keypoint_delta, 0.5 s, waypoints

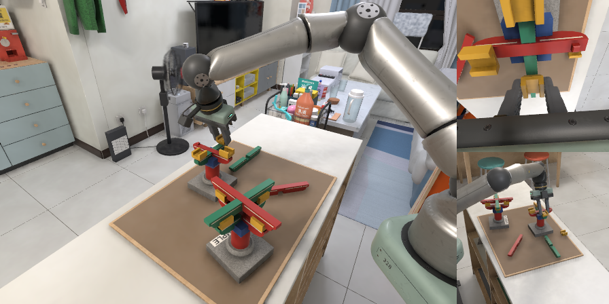R -14 356 653, 22 93 31, -81 0 59, 29. Camera 1283, 1 53 85, 100 -1 0

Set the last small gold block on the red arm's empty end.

R499489501513500490490501509
